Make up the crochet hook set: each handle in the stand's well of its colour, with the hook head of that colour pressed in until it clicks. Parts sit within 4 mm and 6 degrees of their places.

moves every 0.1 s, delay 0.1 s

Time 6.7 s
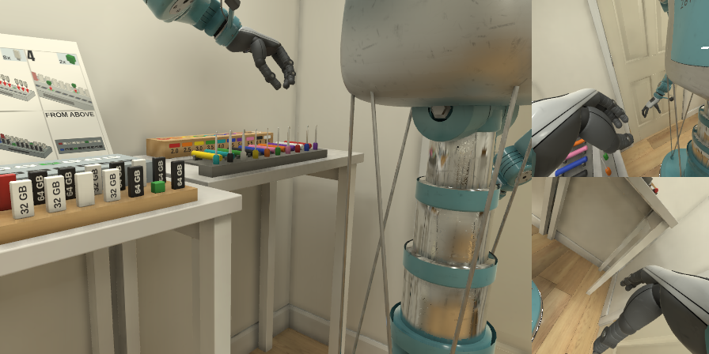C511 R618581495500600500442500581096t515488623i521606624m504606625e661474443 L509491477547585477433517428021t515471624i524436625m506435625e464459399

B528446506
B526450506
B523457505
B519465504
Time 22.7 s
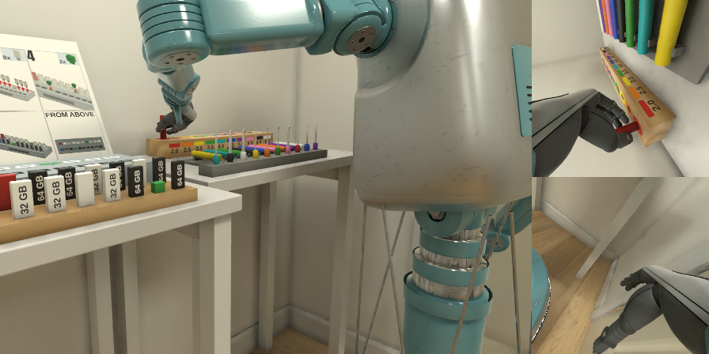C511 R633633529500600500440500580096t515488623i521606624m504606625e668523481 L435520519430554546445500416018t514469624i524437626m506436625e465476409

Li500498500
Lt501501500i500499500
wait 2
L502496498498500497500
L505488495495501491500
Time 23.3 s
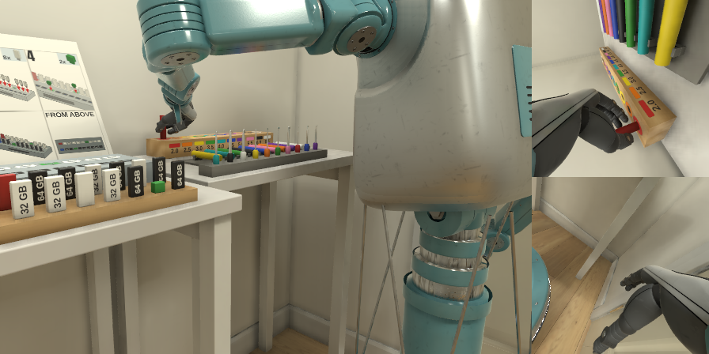C511 R633633529500600500440500580096t515488623i521606624m504606625e668523481 L435520519430554546445500416020t515471624i524435626m506435625e465476409

L511478491492502486500
L519471485490503484500
L527469484490504483500
L533473492490504483500
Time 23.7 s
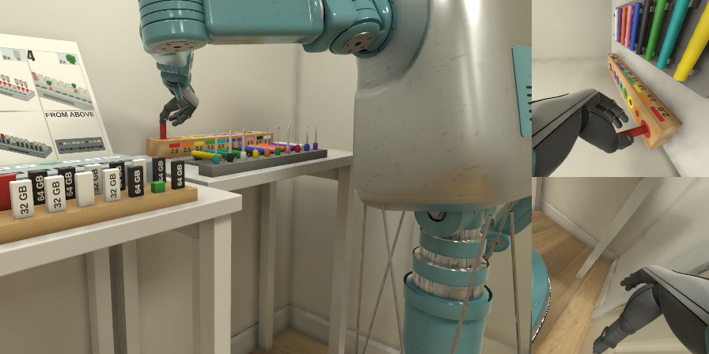C511 R633633529500600500440500580096t515488623i521606624m504606625e668523481 L440513515441569541444501417021t515471624i524435626m506435625e465470407

L537482504490503483500
L538491517490503483500
L537496526490503483500e485508541
L536499530489503483500
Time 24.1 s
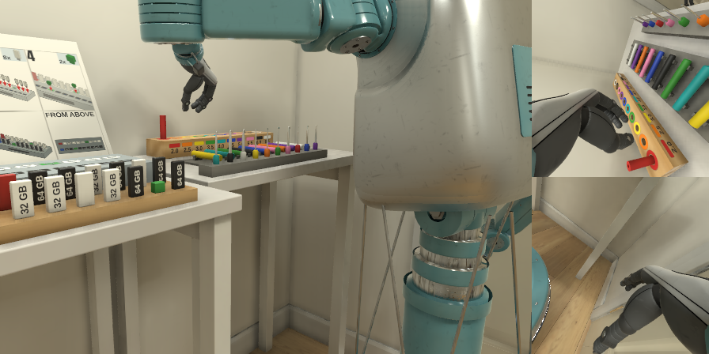C511 R633634529500600500440500580096t515488623i521606624m504606625e668523481 L453506514458584534440503420021t515471624i524435626m506435625e463470411

L536500531489503484500
L536501531490503484500
L535502532491502484500
L535502532490502483500
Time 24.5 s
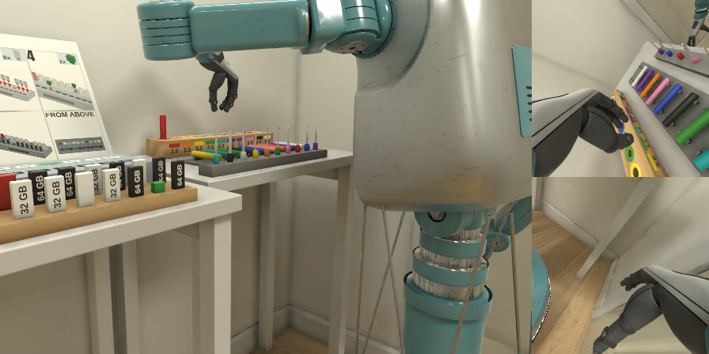C511 R633633529500600500440500580096t515488623i521606624m504606625e668523481 L471506528484597520437506422021t515471624i524435626m506435625e459474431

L535504531490503483500
L536508528490503484500
L535515522491503484500
L532526514491503484500
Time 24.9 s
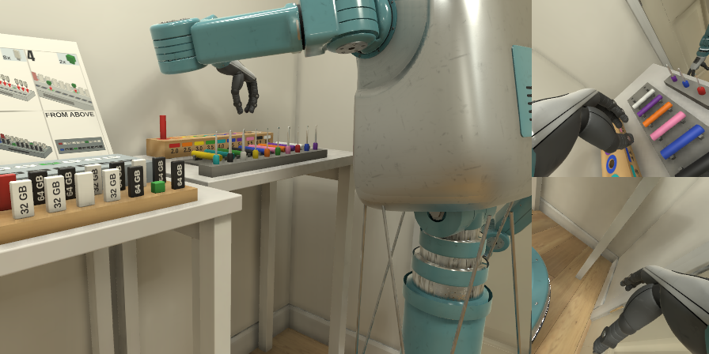C511 R633633529500600500440500580096t515488623i521606624m504606625e668523481 L487508540509599505436510424021t515471624i524435626m506435625e459478452

L526533506491503484500e509519517
L518534499490503484500
L510528495490503484500
L505520496490503484500
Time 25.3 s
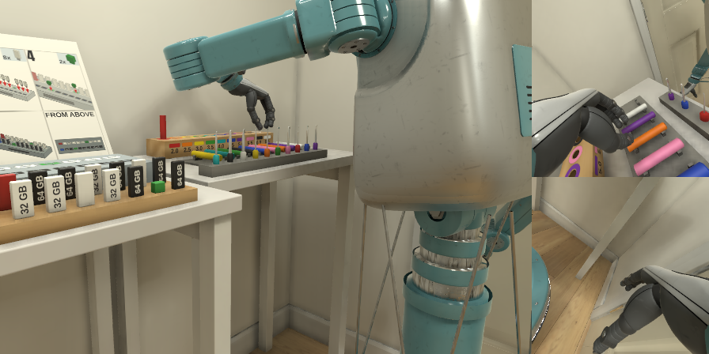C511 R633633529500600500440500580096t515488623i521606624m504606625e668523481 L499520542531595490435514425021t515471624i524435626m506435625e463485460

L502512498492502486500
hold
L500502500499500498500
L500500500500500500500
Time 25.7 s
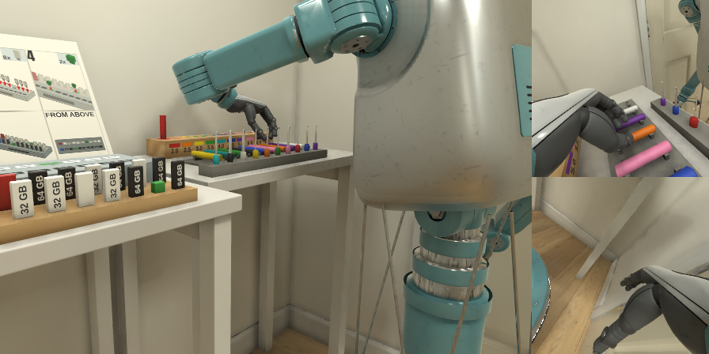C511 R633634529500600500440500580096t515488623i521606624m504606625e668523481 L501525541548585479436517425021t515471624i524435626m506435625e466491464

hold
L500500500
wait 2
L501509500500501500500
L502517499
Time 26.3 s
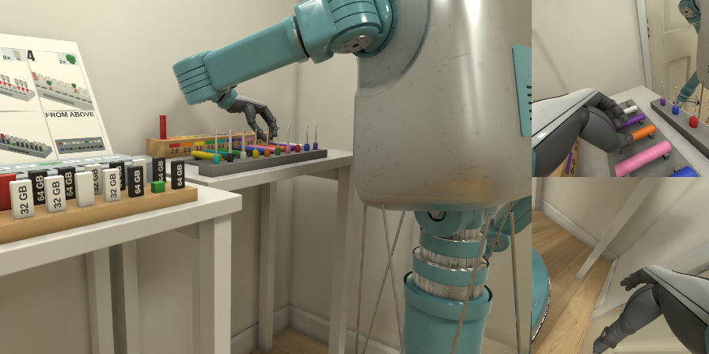C511 R633633529500600500440500580096t515488623i521606624m504606625e668523481 L501525541548585479436517425021t515471624i524435626m506435625e466491464

L501518499
L500512500
L500507500
hold
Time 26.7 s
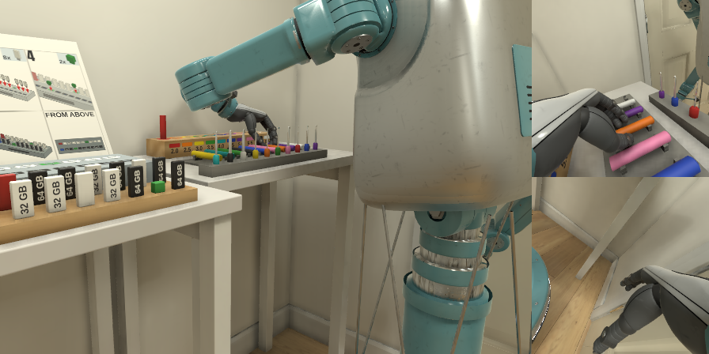C511 R633633529500600500440500580096t515488623i521606624m504606625e668523481 L502532541548585479435517426021t515471624i524435626m506435625e468494465

hold
L500500500
hold
Lt500496500i500506499m500504500
L500501500m500505500
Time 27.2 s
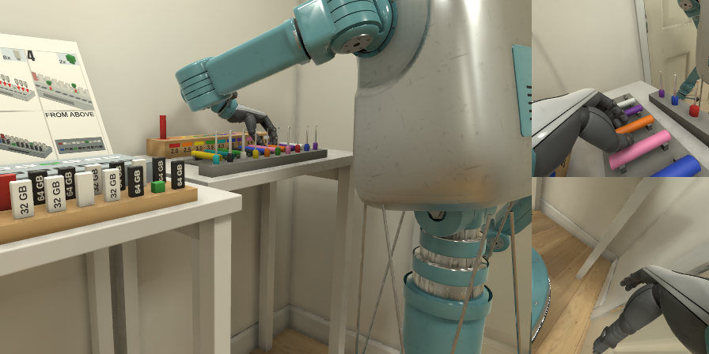C511 R633633529500600500440500580096t515488623i521606624m504606625e668523481 L502532541548585479435517426020t515471624i524435626m506436625e468494465

L500502500t500496500i500506500m500505500
Lt500496500i500504500m500505500
Lt500499500i500500499m500501500
Lt500495498i499501498m500502498
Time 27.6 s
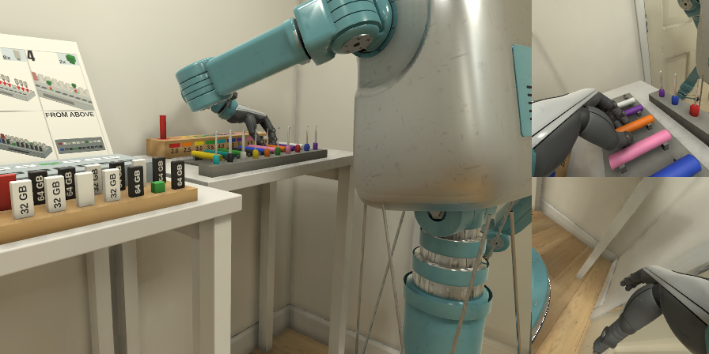C511 R633633529500600500440500580096t515488623i521606624m504606625e668523481 L502532541548585479435517426012t515468624i524441626m506440626e468494465

Lt501491496i499503498m500504497
Lt500490497i499504499
L500496500501500502500
L501484499505499508500t500492498
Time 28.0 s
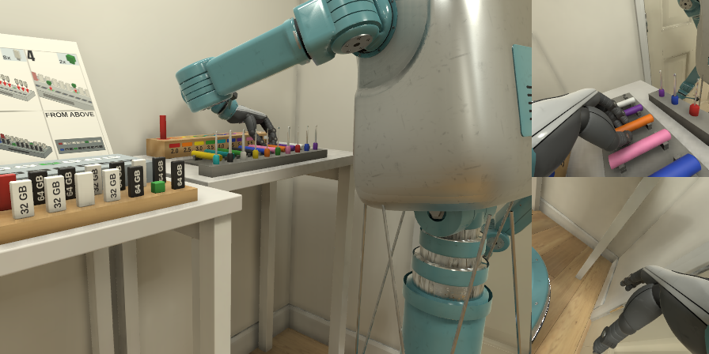C511 R633633529500600500440500580096t515488623i521606624m504606625e668523481 L502533541547585479435517426011t516466623i524440625m506440625e468494465

L502471499509497514500e486479483
L502459498510497516500e485472482
L501453497510497516500e487470485
L497452496510497516500
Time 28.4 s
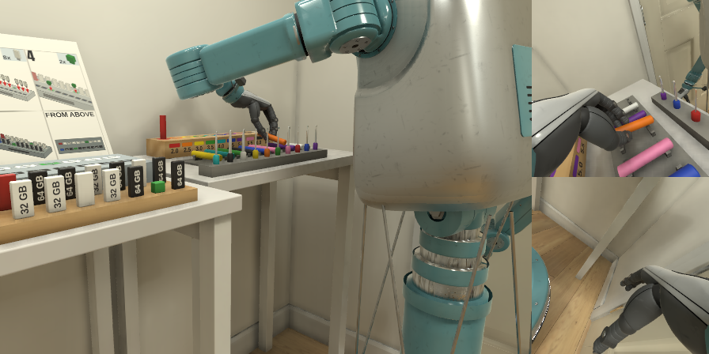C511 R633633529500600500440499580096t515488623i521606624m504606625e668523481 L502522540533594489435514425011t515466624i523441625m506440625e463487459

L490455491510497516500
L481462485510497516500
L472471481510497516500
L466480477510497515500
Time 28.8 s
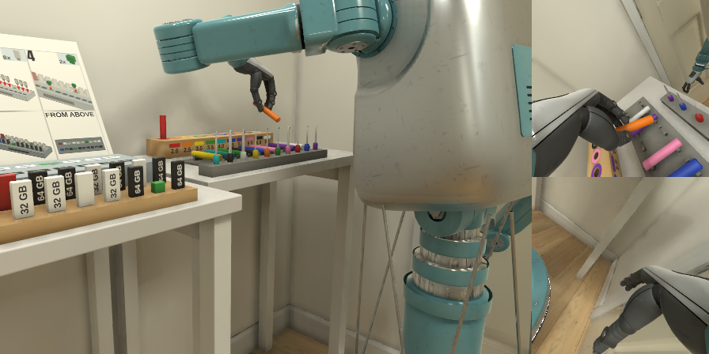C511 R633634529500600500440500580096t515488623i521606624m504606625e668523481 L497504537510599504436510424011t515466624i523441625m506440625e459476451

L463487475510497515500
L462491475510497516500
L462492475509497517500
L462492475509497517500e506490456
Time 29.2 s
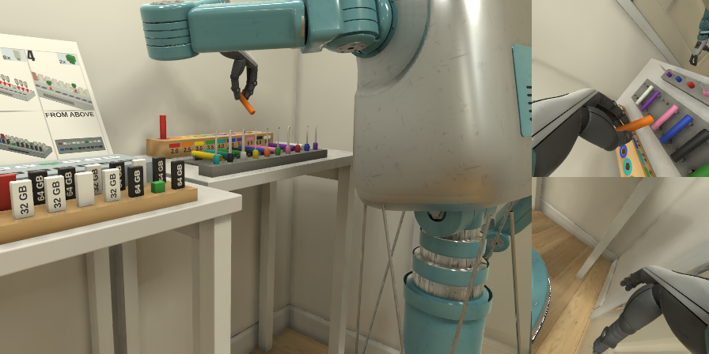C511 R633633529500600500440499580096t515488623i521606624m504606625e668523481 L481497528487597519437507422011t515466624i523441625m506440625e458472435

L461493476510497516500
L459496480510497516500
L458502487509497516500
L458509499510497516500
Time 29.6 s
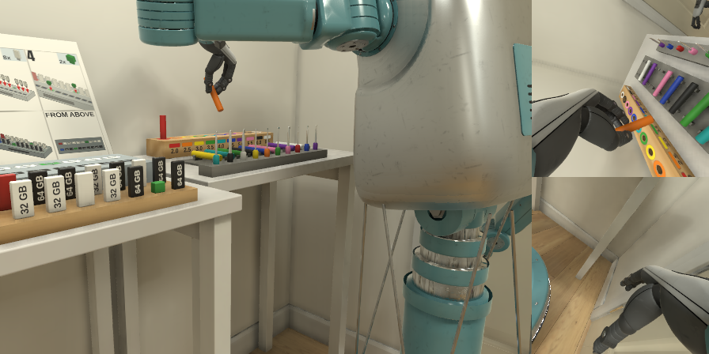C511 R633633529500600500440499580096t515488623i521606624m504606625e668523481 L463494519463587532440503420011t515466624i523441625m506440625e461468417

L461516510510497517500
L466523519510497517500
L474527521510497517500
L484527515510496516500
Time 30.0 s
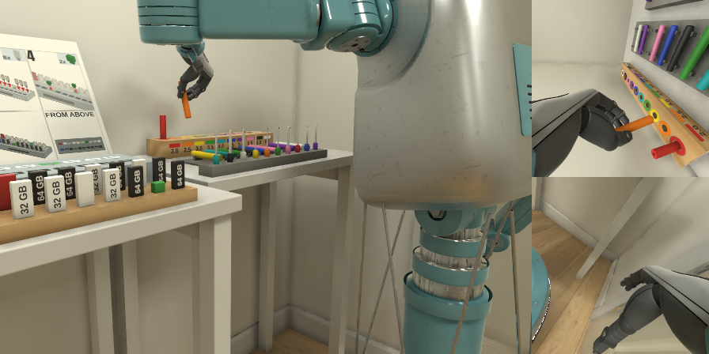C511 R633633529500600500440500580096t515488623i521606624m504606625e668523481 L446500522443571541443501418011t515466624i523441625m506440625e463470413

L493522508509497514500
L499515504
L501509502
hold
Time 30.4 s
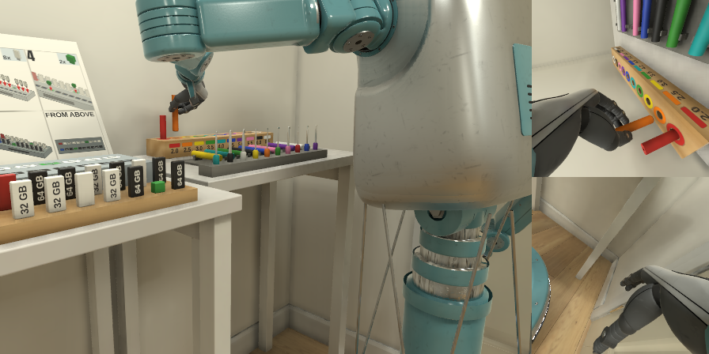C511 R633633529500600500440500580096t515488623i521606624m504606625e668523481 L441508527429554546446500416011t515466624i523441625m506440625e463475414

L500501500501500500500
hold
hold
hold
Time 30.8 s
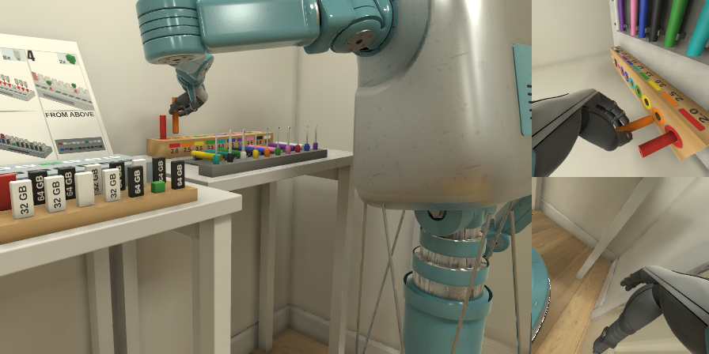C511 R633633529500600500440500580096t515488623i521606624m504606625e668523481 L441509527429554546446501416011t515466624i523441625m506440625e463475414

L501506500498500500500
L502511500
L501512501498500499500
L500509500
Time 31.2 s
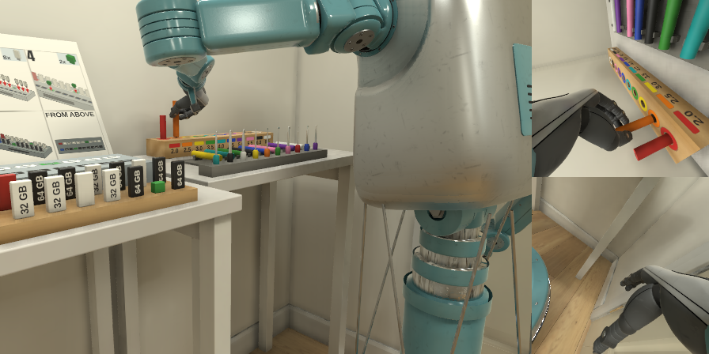C511 R633634529500600500440500580096t515488623i521606624m504606625e668523481 L442512527429555545446499416011t515466624i523441625m506440625e463476414

L500505500
hold
hold
hold
L500507500
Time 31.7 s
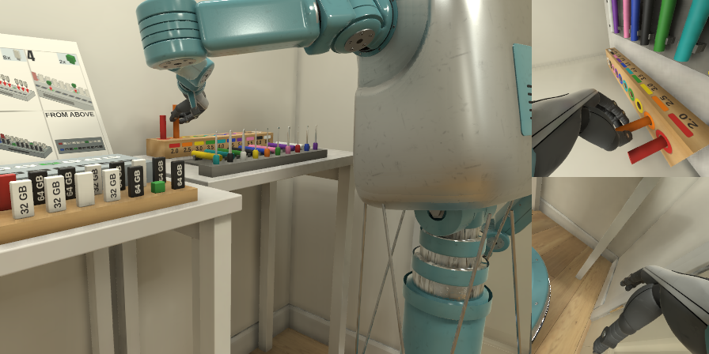C511 R633633529500600500440500580096t515488623i521606624m504606625e668523481 L441514527430555545446499416011t515466624i523441625m506440625e463477415

L500513500
L500516500
L500513500
L501509500
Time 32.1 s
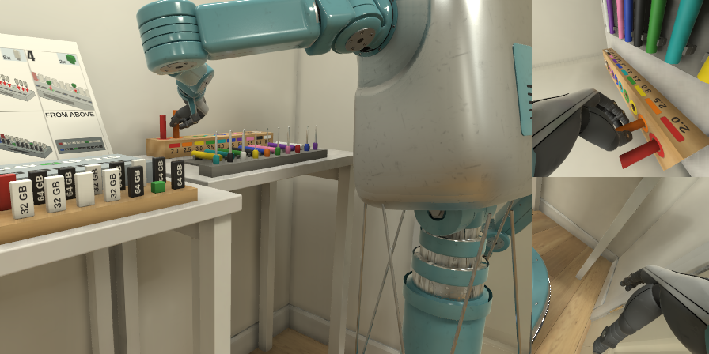C511 R633633529500600500440500580096t515488623i521606624m504606625e668523481 L441518527430555545446499416011t515466624i523441625m506440625e463478415

L500505500
hold
hold
Lt500494498i500503499m500503499
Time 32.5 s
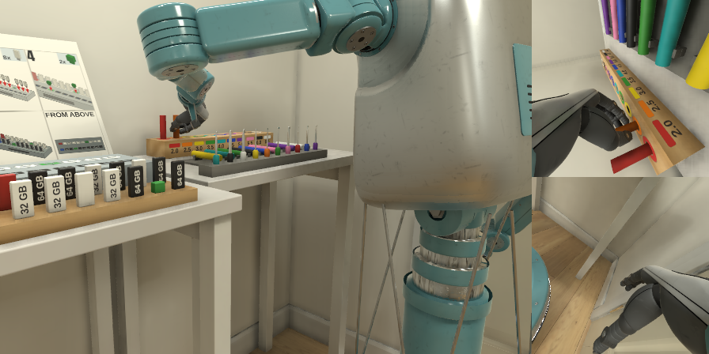C511 R633633529500600500440500580096t515488623i521606624m504606625e668523481 L441521527430555545446499416011t515466624i523441625m506440625e463479415

Lt500498500i500501500m500501500
L500501500t500501500i500499500m500499500
Lt500501500i500498500
Lt500502500i500498500m500498500
Li500498500m500498500
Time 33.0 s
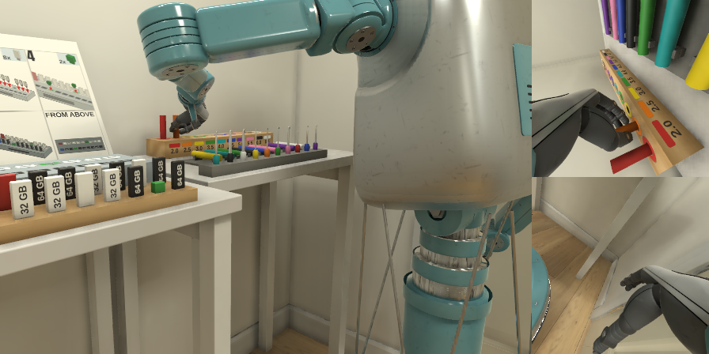C511 R633634529500600500440500580096t515488623i521606624m504606625e668523481 L442521527430555545446499416014t515468624i524439625m506439625e463479415

hold
Li500499500m500498500
Lt500501500i500498500
Lt500502500
L500498499500500499500
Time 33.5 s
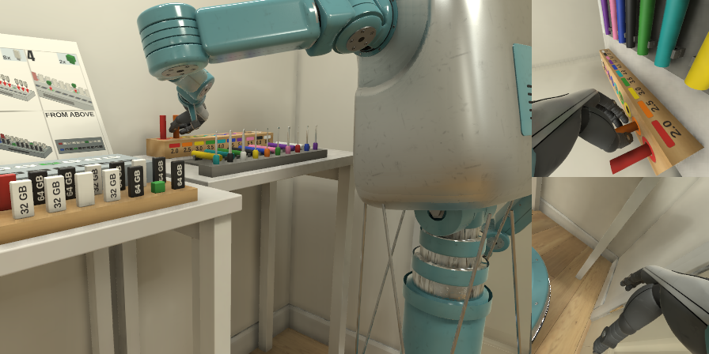C511 R633633529500600500440500580096t515488623i521606624m504606625e668523481 L442521527430555545446499416018t515469624i524437625m506436625e463479415

L504490497496501494500
L509483494492502488500
L511479492490503484500
L512479490490503483500
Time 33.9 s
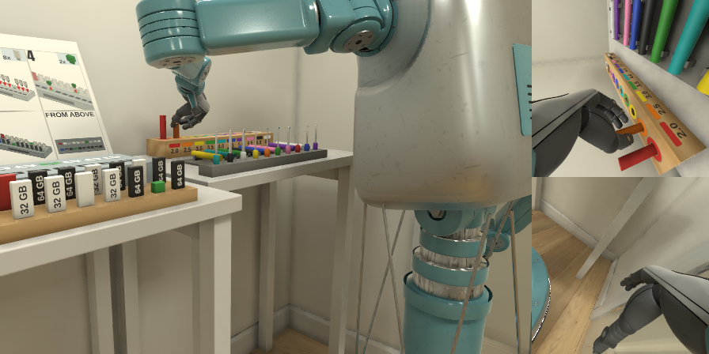C511 R633633529500600500440500580096t515488623i521606624m504606625e668523481 L444517525437566541444499417020t515471624i524436625m506436625e463476415

L512480489490503483500
L512481488490503483500
L512483487490503483500
L511486484490503483500
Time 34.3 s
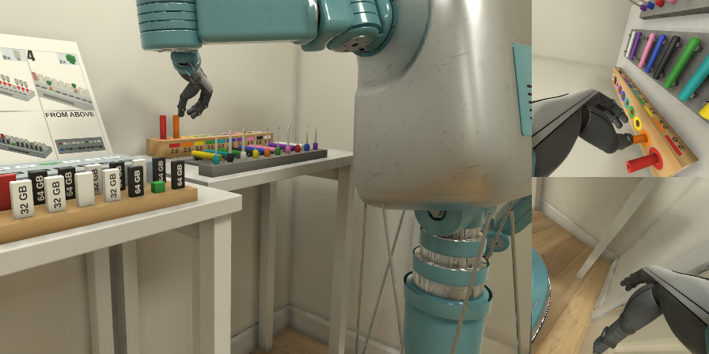C511 R633633529500600500440500580096t515488623i521606624m504606625e668523481 L450509520457584533440501420020t515471624i524436625m506436625e462471415

L508490481490503484500
L506495479490503484500e500495498
L504499478490502483500e500495498
L503503478490502483500
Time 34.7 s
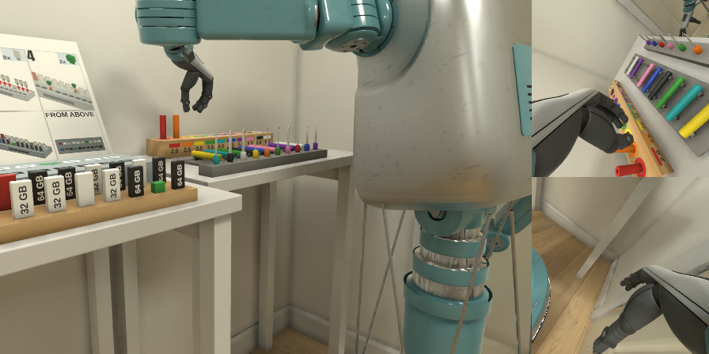C511 R633634529500600500440500580096t515488623i521606624m504606625e668523481 L454506513477594523438504422020t515471624i524436625m506436625e462469415

L503508479490503483500
L504512481490503484500
L505516484490503484500
L505519487489503484500
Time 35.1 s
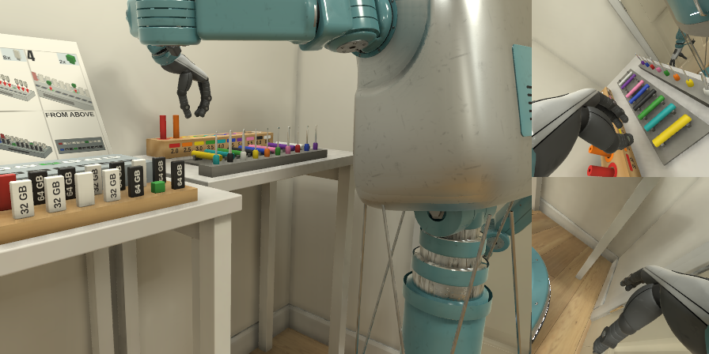C511 R633633529500600500440500580096t515488623i521606624m504606625e668523481 L457510502504600508436509424020t515471624i524436625m506436625e462469416

L505522490489503484500
L506523491490503484500
L506523493490503484500
L506522494490503484500
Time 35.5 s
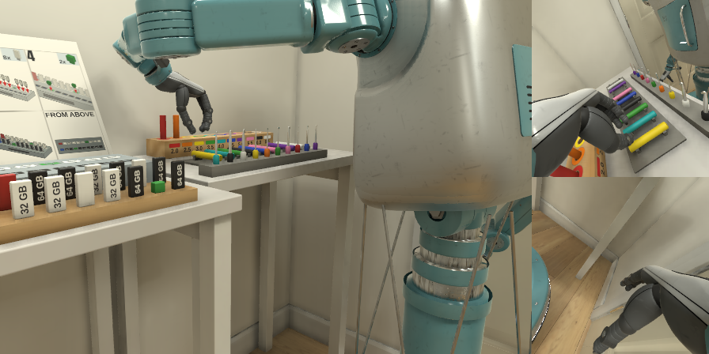C511 R633633529500600500440500580096t515488623i521606624m504606625e668523481 L460518497527596493435513425020t515471624i524436625m506436625e461473421

L504519496490503484500
L502513498491502485500
L501507499494501491500
L501503500497501497500
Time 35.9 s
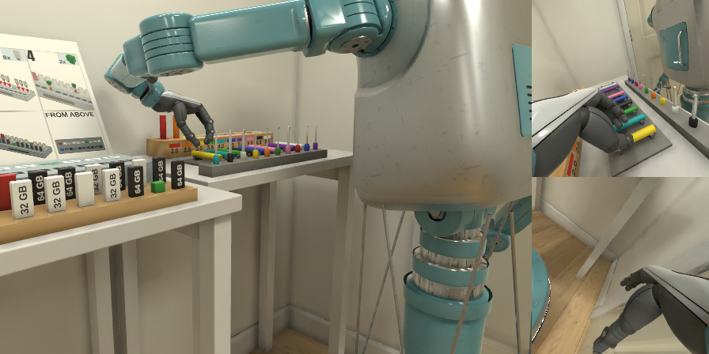C511 R633633529500600500440500580096t515488623i521606624m504606625e668523481 L462525495547586480436517425020t515471624i524436625m506436625e460479430

hold
L500500500500500500500
hold
hold
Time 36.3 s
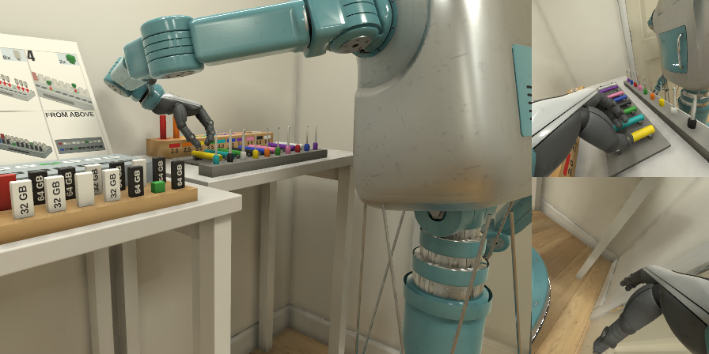C511 R633633529500600500440500580096t515488623i521606624m504606625e668523481 L462525495548585478436517425020t515471624i524436625m506436625e460480432

L500509500
L500517501
L500518500
L499512500
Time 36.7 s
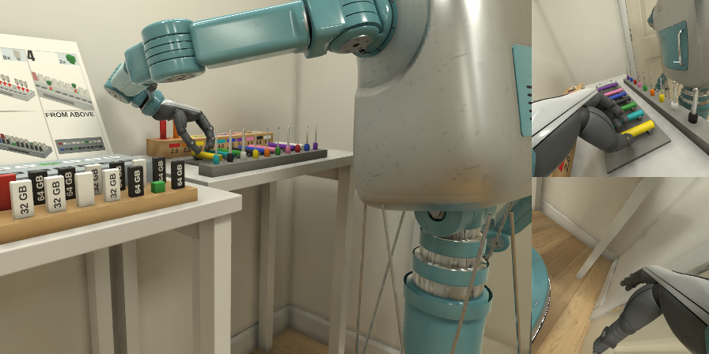C511 R633634529500600500440500580096t515488623i521606624m504606625e668523481 L462530495548585478436517425020t515471624i524436625m506436625e460481432

L500507500
hold
L500500500
hold
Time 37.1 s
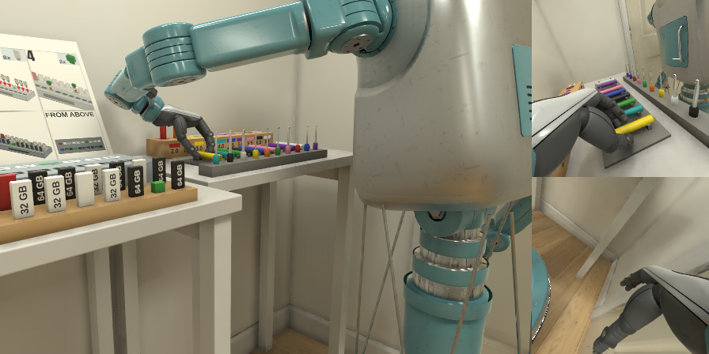C511 R633633529500600500440500580096t515488623i521606624m504606625e668523481 L462532495548585478436517425020t515471624i524436625m506436625e460483433

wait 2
L500501500t500497500i500501500m500503500
L500502500t500495500i500503500m500505500
hold
Lt500496500i500503500
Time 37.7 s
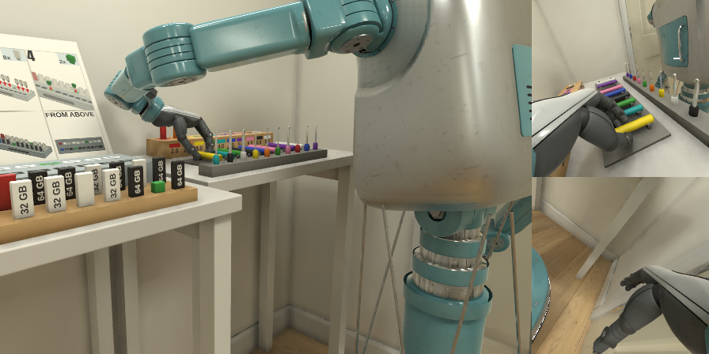C511 R633633529500600500440500580096t515488623i521606624m504606625e668523481 L462532495548585478436517425015t515468624i524438625m507439626e460483433

Lt500501500i500503500m500500499
Li500504500
Lt500498499i500499500m500502499
L500498500501500501500t501493498i499501499m500505499e499495498
L501488499504499507500t501489497i499503498m500506498
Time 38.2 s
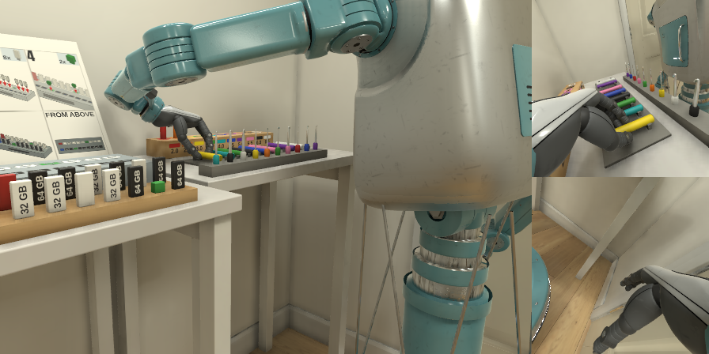C511 R633634529500600500440500580096t515488623i521606624m504606625e668523481 L462532495548585478436517425013t515467624i524439625m507439625e460483433

L502476499508498513500
L502467498510497516500i500504499m499505498
L502464498510497516500
L502463499510497516500
